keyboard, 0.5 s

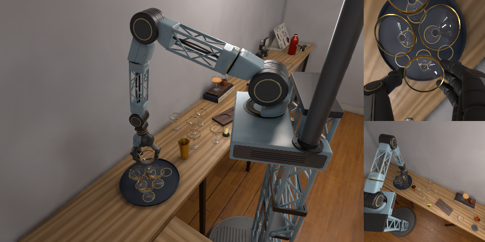R -250 928 967, 0 100 0, -99 0 15, 87, tips 0 -57 176, 30 46 178, 0 53 178, -30 44 178. Camera 1072, -3 58 82, 100 5 0

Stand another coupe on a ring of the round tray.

> d1 f29 s4 x15
